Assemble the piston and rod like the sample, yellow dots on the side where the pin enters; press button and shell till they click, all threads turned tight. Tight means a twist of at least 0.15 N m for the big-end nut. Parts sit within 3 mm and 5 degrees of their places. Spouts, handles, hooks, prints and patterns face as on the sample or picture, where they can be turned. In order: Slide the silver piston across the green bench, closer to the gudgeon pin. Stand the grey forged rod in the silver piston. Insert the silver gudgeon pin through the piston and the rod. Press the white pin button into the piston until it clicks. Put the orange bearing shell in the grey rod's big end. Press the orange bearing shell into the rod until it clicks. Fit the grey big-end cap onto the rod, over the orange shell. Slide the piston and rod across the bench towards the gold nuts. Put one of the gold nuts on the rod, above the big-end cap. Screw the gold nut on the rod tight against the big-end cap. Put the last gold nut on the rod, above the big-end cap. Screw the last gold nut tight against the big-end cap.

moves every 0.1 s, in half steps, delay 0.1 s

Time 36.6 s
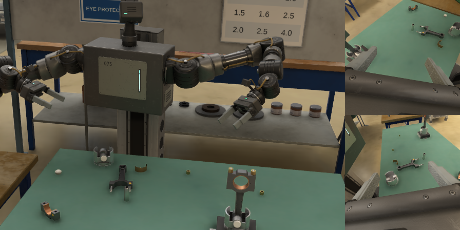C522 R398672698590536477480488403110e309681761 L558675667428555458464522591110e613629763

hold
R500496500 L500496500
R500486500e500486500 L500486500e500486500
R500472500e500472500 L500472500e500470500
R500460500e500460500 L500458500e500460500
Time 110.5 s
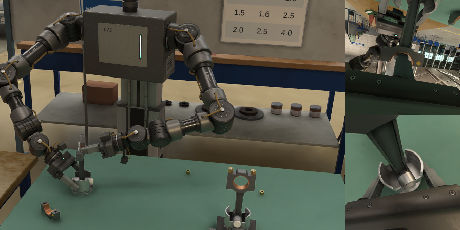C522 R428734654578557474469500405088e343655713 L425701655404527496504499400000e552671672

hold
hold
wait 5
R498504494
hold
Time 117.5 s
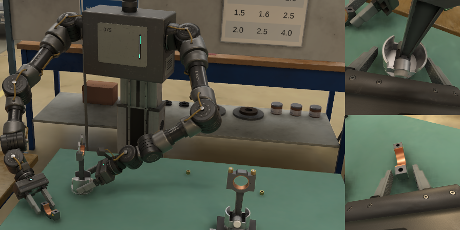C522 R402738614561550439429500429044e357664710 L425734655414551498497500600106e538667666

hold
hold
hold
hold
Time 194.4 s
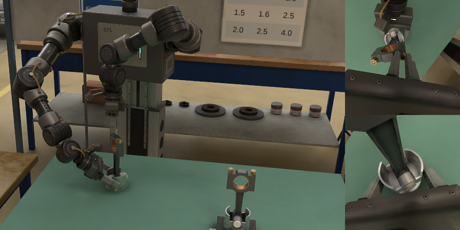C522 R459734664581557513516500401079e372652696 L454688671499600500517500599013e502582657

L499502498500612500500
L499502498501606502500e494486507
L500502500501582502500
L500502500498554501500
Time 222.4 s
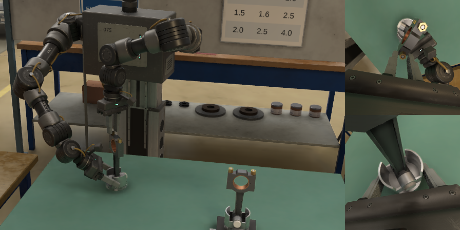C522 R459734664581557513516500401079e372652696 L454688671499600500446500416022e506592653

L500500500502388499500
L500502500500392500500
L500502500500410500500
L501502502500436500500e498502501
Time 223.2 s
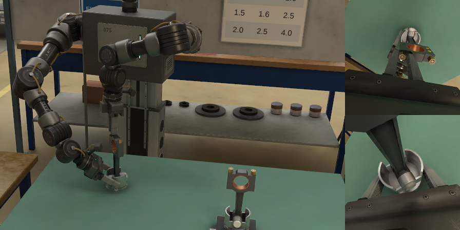C522 R459734664581557513516500401079e371652696 L454688671499600500543501410022e507594653

L500500500500516500487
L498500501500538500500
L499500503500568500500
L501500502500594500500
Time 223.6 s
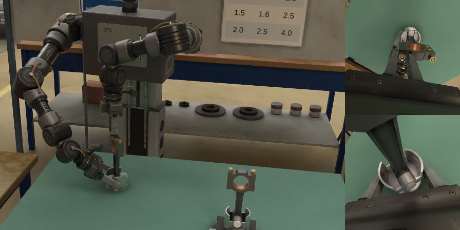C522 R459734664581557513516500401079e371652696 L454688671499600500525501403014e506594653

L500500500500608500500
L500500500498614501500e495484504
L500500500498614501500
L500500500500614500490
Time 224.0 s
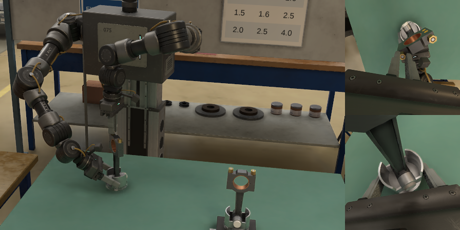C522 R459734664581557513516500401079e372652696 L454689671499600500450500414013e506591653

L500500500500612500500e497488503
L500500500500612500500
L500500500498612501500e494482507
L500500500499612503500
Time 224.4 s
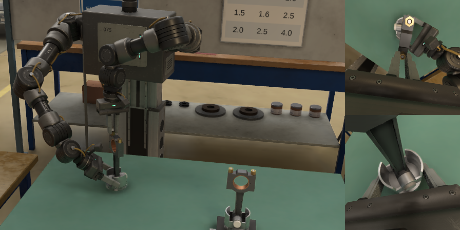C522 R459734664581557513516500401079e372652696 L454689671500600501403500477013e504589654

L500500500501614502500
L500500500500610500500
L500500500498598501500e495488504
L500500500498580501500
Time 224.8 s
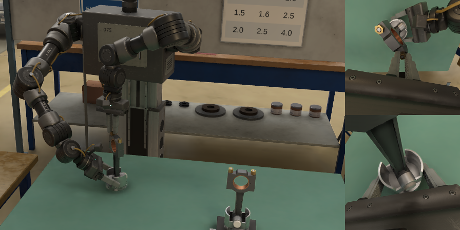C522 R459734664581557513516500401079e372652696 L454689671500600501416499554013e504587655

L500500500500564500500
L500500500500548500500
L500500500500540500500e499492503
L501500502500536500500
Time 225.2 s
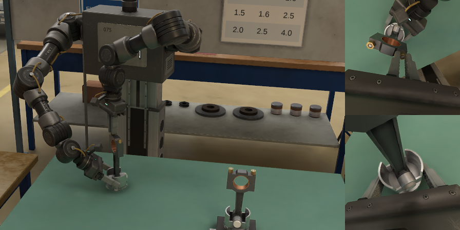C522 R459734664581557513516500401079e372652696 L454689671500600501446499584013e503585656

L501500502500534500500
L500500500500534500500
L500500500500532500500
L500500500500532500500
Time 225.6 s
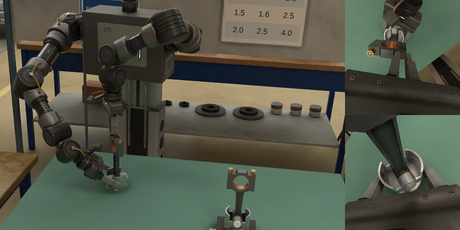C522 R459734664581557513516500401079e372652696 L454689671500600501469499595013e503585656

L500500500500534500500
L500500500501532502500e501494502
L500500500501526502500
L500500500500518500500
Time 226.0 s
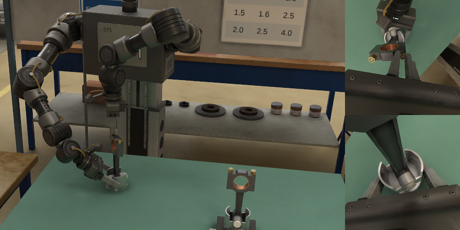C522 R459734664581557513516500401079e372652696 L454689671499600501491499600013e503583657

L500500500500494500500
hold
hold
hold
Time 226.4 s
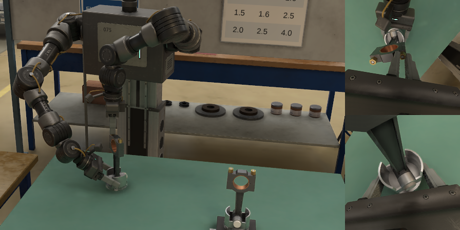C522 R459734664581557513516500401079e372652696 L454689671499600501491499600013e503584656

hold
L501500502500510500500
L501500502500518500500
L500500500500520500500
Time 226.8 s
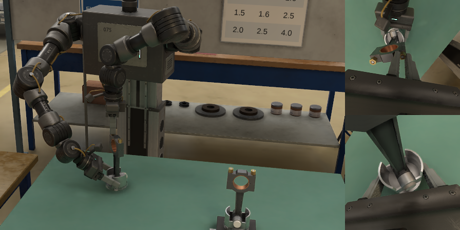C522 R459734664581557513516500401079e372652696 L454689671499600501497499600013e503584657

L500500500500516500500
L500500500500510500500
hold
hold
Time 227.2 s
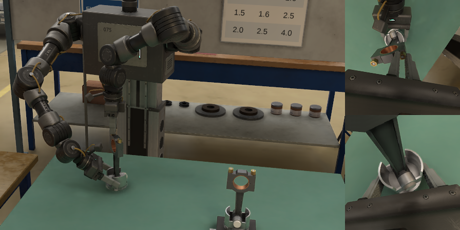C522 R459734664581557513515500401079e371652696 L454689671499600501503499600013e503583657

R500500500500500500527 L500500500500502500518
hold
hold
hold
hold
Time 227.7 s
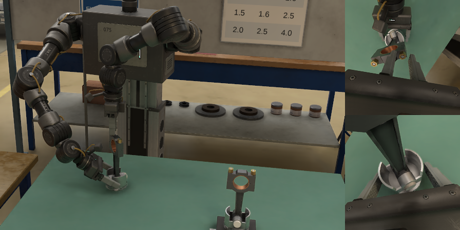C522 R459734664581557513515500401106e371652696 L454689671499600501504499600031e503583657

hold
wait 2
R491494499 L500486500
R480486497 L500468500
R466474494 L498450501
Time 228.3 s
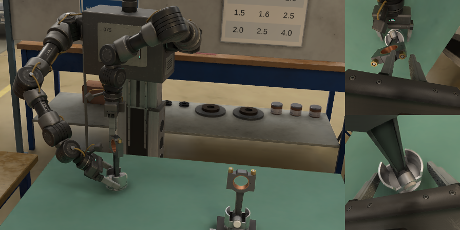C522 R458733663581557513515500401106e370650696 L454687671499600501504499600031e504581657

R455466494 L499440503
R446462493 L501446502
R448464492 L500460500
R458470493 L500478500
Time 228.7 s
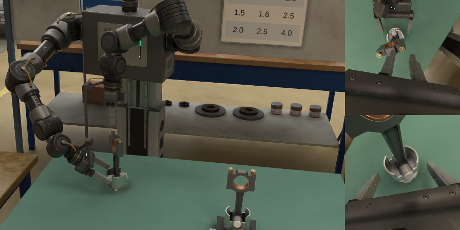C522 R448726662581557512515500401106e361644697 L454676671499600500504500600031e507574660

R474480495
hold
R498498501
hold
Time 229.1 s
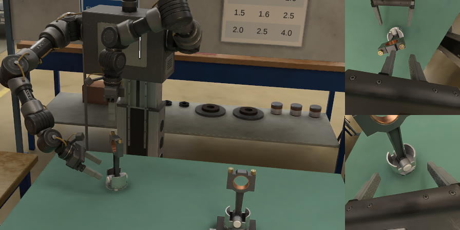C522 R443723661581557513515500401106e358642697 L454674671499600501504499600031e507573660

hold
L500500500
hold
R500500500
R499500498
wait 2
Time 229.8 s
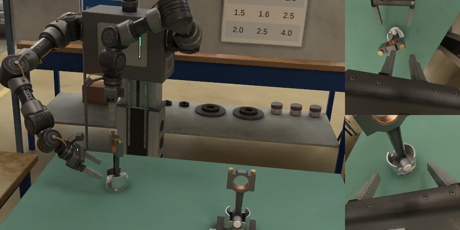C522 R443723661581557513515500401106e358642697 L454674671499600501504499600031e507573660

hold
hold
hold
hold
